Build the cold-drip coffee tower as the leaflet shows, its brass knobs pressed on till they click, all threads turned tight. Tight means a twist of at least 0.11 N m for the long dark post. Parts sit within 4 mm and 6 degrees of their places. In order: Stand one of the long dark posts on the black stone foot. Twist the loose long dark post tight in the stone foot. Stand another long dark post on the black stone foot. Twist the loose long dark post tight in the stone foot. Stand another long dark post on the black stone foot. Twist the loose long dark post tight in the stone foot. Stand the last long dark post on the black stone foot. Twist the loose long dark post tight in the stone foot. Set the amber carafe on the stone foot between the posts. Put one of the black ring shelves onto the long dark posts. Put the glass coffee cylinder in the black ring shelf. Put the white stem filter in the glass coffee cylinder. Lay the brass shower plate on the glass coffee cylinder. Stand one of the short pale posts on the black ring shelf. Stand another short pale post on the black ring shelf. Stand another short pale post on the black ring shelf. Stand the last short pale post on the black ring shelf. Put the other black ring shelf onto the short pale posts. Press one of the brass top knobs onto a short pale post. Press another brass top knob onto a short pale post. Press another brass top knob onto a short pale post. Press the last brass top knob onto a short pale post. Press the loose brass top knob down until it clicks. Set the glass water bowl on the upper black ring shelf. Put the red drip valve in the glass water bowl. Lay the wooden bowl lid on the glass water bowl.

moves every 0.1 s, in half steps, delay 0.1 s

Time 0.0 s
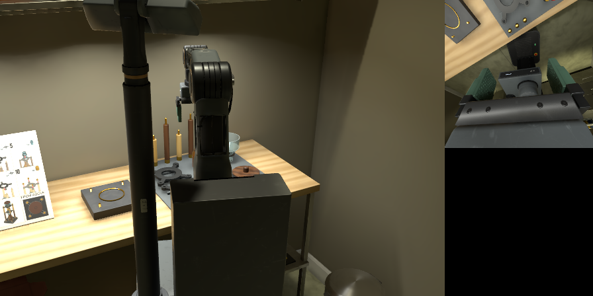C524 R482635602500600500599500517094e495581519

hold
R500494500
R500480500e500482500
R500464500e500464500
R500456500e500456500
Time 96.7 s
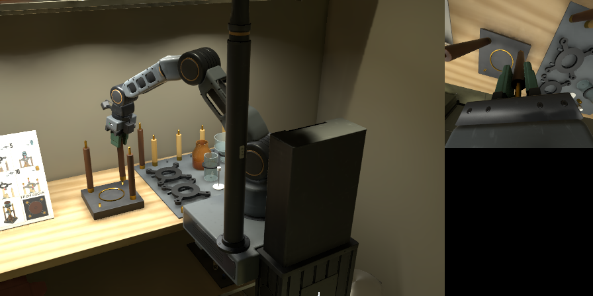C524 R411672634480597513555500583021e486589585

hold
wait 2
R500500500
R498502502
R498506502
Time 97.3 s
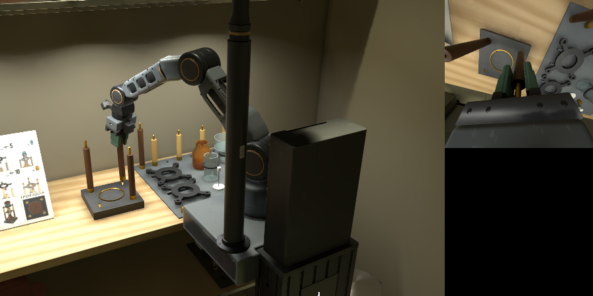C524 R411672634480597513555500583021e486589585

R500510502
R500510500
R500510500
R500512500
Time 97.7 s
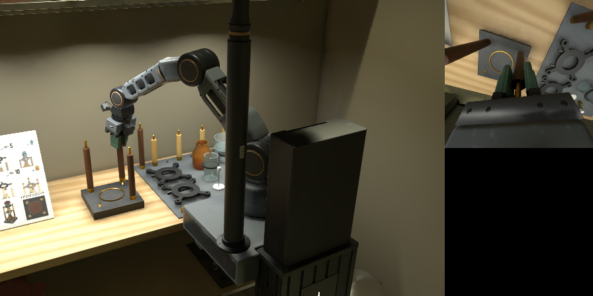C524 R410674635480597513555500583021e485590586

R502512500
R502510500
R500512502
R500516502
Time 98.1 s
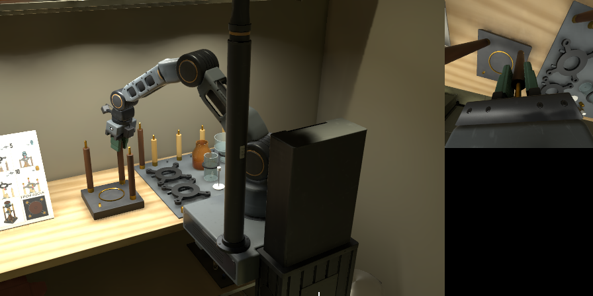C524 R411676634480597513555500583021e484590586

R500500502
hold
hold
hold
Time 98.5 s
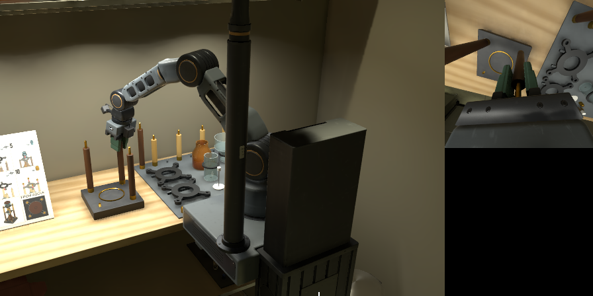C524 R411676634480597513555500583021e484590586

hold
hold
R500500502500500500511
hold
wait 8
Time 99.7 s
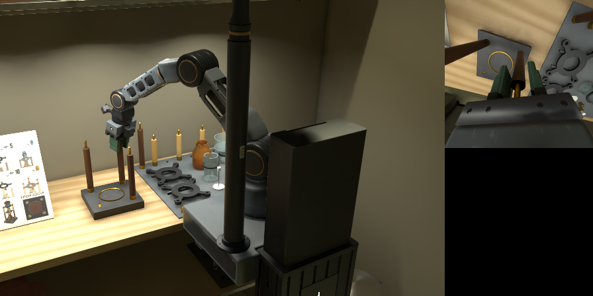C524 R410676635480597513555500583032e484590586

hold
R502498498493500491500
R505496497485500479500
R504496499484500475500
R506496499483500477500
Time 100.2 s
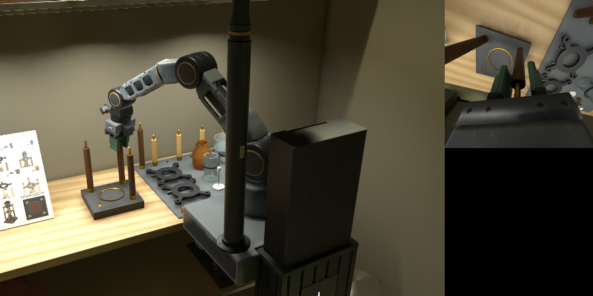C524 R411675634490599507555500583032e481595588

R505496497488500484500
R502498498
hold
hold
